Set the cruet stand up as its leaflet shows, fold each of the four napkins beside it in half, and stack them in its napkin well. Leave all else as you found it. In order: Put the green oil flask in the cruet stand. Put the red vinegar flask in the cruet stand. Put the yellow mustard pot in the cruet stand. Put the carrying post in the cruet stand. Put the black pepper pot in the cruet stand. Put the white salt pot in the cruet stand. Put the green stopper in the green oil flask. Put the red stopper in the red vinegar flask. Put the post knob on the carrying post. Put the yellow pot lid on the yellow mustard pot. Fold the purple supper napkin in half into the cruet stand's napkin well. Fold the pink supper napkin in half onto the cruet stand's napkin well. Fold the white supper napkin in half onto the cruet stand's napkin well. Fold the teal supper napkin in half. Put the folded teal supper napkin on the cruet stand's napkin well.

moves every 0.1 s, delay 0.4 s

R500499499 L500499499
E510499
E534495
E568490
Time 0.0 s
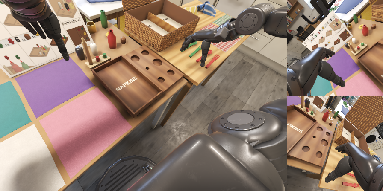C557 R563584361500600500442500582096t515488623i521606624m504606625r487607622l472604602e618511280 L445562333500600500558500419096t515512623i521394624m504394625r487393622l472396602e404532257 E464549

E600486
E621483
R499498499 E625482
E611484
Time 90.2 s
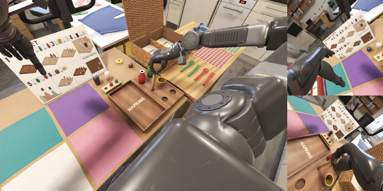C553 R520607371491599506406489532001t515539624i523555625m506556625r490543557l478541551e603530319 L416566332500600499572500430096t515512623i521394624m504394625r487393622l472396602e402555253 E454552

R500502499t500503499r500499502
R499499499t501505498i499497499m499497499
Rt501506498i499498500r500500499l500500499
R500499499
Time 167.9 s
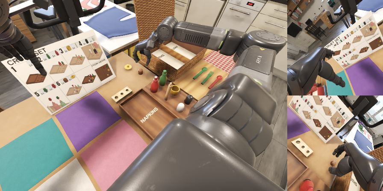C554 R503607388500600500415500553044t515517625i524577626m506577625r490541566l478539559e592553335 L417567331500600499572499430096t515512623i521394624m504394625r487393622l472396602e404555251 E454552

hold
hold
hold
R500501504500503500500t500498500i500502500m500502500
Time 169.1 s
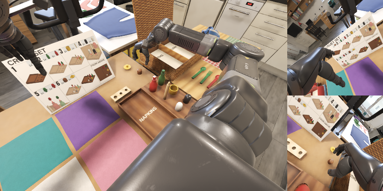C553 R501611398500600499424500565060t515509625i524585626m506585625r490541566l478539559e585564339 L416566332500600499572499430096t515512623i521394624m504394625r487393622l472396602e403556253 E454552

R499528514501508500500
R500525509501506500500
R499519505501504500500
R499510502
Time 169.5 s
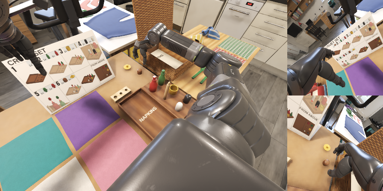C553 R499620410500600500439500579062t515508625i524585626m506585625r490541566l478539559e576575342 L416566332500600499572500430096t515512623i521394624m504394625r487393622l472396602e403556253 E454552

hold
hold
hold
hold
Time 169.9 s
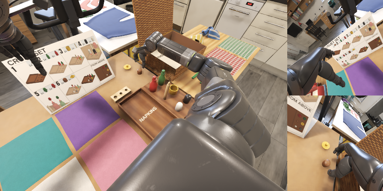C553 R499630414499600500445500583062t515508625i524585626m506585625r490541566l478539559e572581342 L416566332500600499572500430096t515512623i521394624m504394625r487393622l472396602e403556253 E454552

hold
R500498499
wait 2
R500501499t500504500i500496500m500495500
R500506499
R500513499t500504500m500495500
R500517499t500504500i500497500
R500519499500501500500t500508499i500496499m500496499r500500499
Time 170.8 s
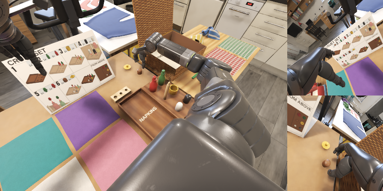C553 R499630415500600500445499583061t515508625i524585626m506585625r490541566l478539559e571582342 L416566332500600499572499430096t515512623i521394624m504394625r487393622l472396602e403556253 E454552

R500520500t500501500i500499500m500499500r500499500
R500520499t500499500
R500518499t500498500i500501500m500502501
R500514499
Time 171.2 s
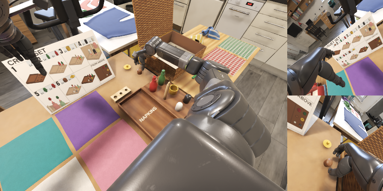C553 R499637415500600500445500584049t515514625i524579626m506579625r490541566l478539559e570584341 L416566332500600499572499430096t515512623i521394624m504394625r487393622l472396602e403556253 E454552

R500510499r500501500
hold
hold
hold
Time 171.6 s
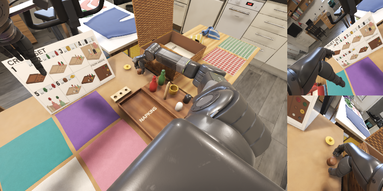C553 R499645415500600500446500584050t515514624i524579625m506579625r490540566l478539559e569587340 L416566332500600499572499430096t515512623i521394624m504394625r487393622l472396602e403556253 E454552

Rt500506500i500495500m500494500
Rt500511500i500489500m500489500
R500499498t500508499i500496500m500496499r500500499
Rt499500500m500498500r500499500
Rt500502500i500497500m500497500
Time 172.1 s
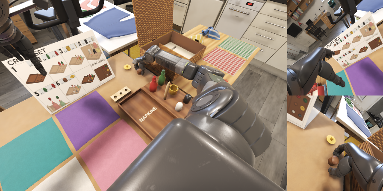C553 R499647415500600500446500584049t515515624i524579625m506580626r490540566l478539559e568588340 L416566332500600499572500430096t515512623i521394624m504394625r487393622l472396602e403556253 E454552

hold
Rm500496500
Rt501509498i499496499m500495498r500501499l501500499
Rt501519495i499492498m500491497r500500497l501500497
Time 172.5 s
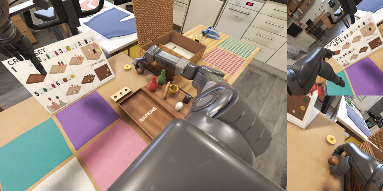C553 R499647415500600500446499584036t515522624i524574625m506573625r490540566l478539559e568589340 L416566332500600499572499430096t515512623i521394624m504394625r487393622l472396602e403556253 E454552

Rt502522494i499490497m499489496
R500498499t501519495m499491497r500500497
Rt501517496m500490497r500500497l501501497
Rt501514496i499492498m500492497r500500497
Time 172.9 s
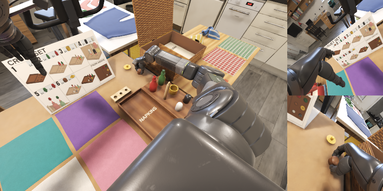C553 R499647415500600500446500584028t515525624i524569625m506568625r490540566l479539559e568589340 L416566332500600499572499430096t515512623i521394624m504394625r487393622l472396602e403556253 E454552

Rt501512497i499494499m500494498r500500497
Rt501509498i499496500m500495499r500500497l500500498
R500494498t501515496i499493499m500493498
R501486498t502523493i498488497m500489496r500501498l500501498
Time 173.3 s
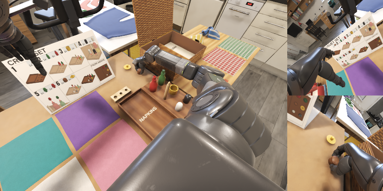C553 R499647415500600500446500584026t515527624i524568625m506567625r490540562l479540555e568589340 L416566332500600499572499430096t515512623i521394624m504394625r487393622l472396602e403556253 E454552

R501475497t502522493
R501467496m500488496r499501499l500501499
R502461494500499499500t501520494m500489496r499501499
R505459490t501519495l500501499
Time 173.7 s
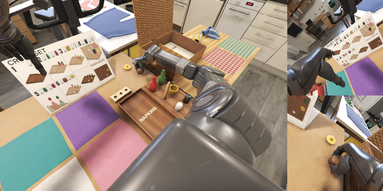C553 R499646415500600500446500584026t515526624i524568625m506568625r491540559l479540553e568588340 L416566332500600499572499430096t515512623i521394624m504394625r487393622l472396602e403556253 E454552

R508458485500498500500t501518495i499489497m500490497r500501499l500501499
R511460479499497500500t501517495i499490497r500501499
R514462475499497500500t501516496i499492498m500492498
R515462474500497500500t501515496r500501499
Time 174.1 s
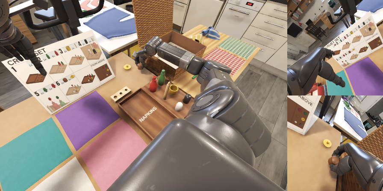C553 R500632413500600501445500583025t515527624i524568625m506567625r490541557l479541552e572583341 L416566332500600499572499430096t515512623i521394624m504394625r487393622l472396602e403556253 E454552

R516463473500496500500t501514496i498493498m500493497r500502499
R516465472500496500500t501513497i498494499
R516471470499496500500t501512497e521418484
R518479466499495500500t501514497e512415479
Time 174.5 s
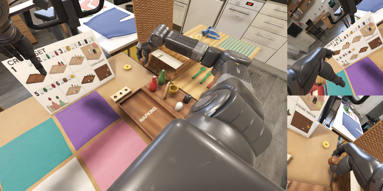C553 R504616405500600500442500582026t515526624i524567625m506567626r490542556l478542551e581572340 L416566332500600499572499430096t515512623i521394624m504394625r487393622l472396602e403556253 E454552

R523486464499495501500i499493498e510427472
R525492462499495501500
R526493461500495500500
R526495459500495500500
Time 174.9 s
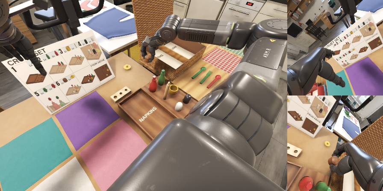C553 R511604393501600501437500578026t515526624i524568626m507567625r490543556l478542551e592545335 L416566332500600499572499430096t515512623i521394624m504394625r487393622l472396602e402556253 E454552

R525494460500495500500
R524494460499495500500
R522496462499495500500
R520500467500496500500
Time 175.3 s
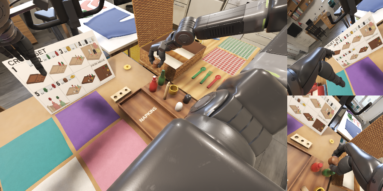C553 R521601378500600501432500573026t515526624i524567625m507567625r490543556l478542551e596519323 L416567333500600499572499430096t515512623i521394624m504394625r487393622l472396602e402556253 E454552

R515505474500497499500
R510511483e504501492
R505512491e504506499
hold
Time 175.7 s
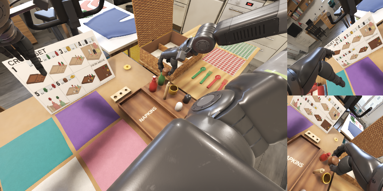C553 R532599362499600500427499568026t515526624i524567625m507567625r490543556l478542551e599507307 L416566333500600499572499430096t515512623i521394624m504394625r487393622l472396602e402556253 E454552

hold
hold
hold
Rt502514496m499494498
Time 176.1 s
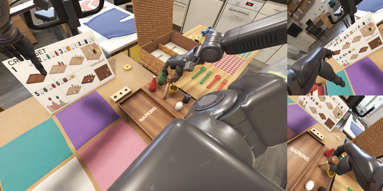C553 R536603356500600501426500567026t515526624i524567625m507567625r490543556l478542551e601506302 L416566333500600499572500430096t515512623i521394624m504394625r487393622l472396602e402556253 E454552

hold
R498501500
Rt501516496i499492498m500493498
Rt501518495i499491497m500492497
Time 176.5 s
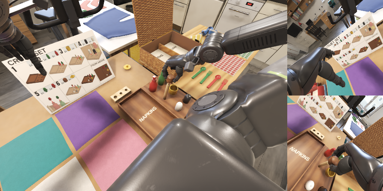C553 R536603356500600500426500567026t515526624i524567625m507567625r490543556l478542551e601506302 L416566333500600499572500430096t515512623i521394624m504394625r487393622l472396602e402556253 E454552

Rt502519494i499490497m500491497
Rt502519495
Rt502520494
R499500499
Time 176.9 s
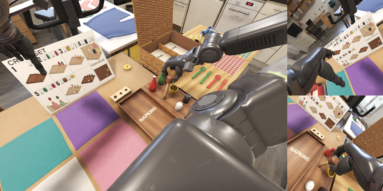C553 R536604356500600500426500567026t515526624i524567625m506567625r490543556l478542551e601506302 L416566333500600499572500430096t515512623i521394624m504394625r487393622l472396602e402556253 E454552

R499501499
R499502499
R500503499
R500503499t501519495
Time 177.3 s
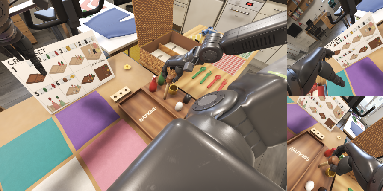C553 R536603356500600500426500567025t515526624i524567625m506567625r490543556l478542551e601506302 L416566333500600499572500430096t515512623i521394624m504394625r487393622l472396602e402556253 E454552

R499503499
R499504499
R499504499
R499504499t502517495i498491498m500492497
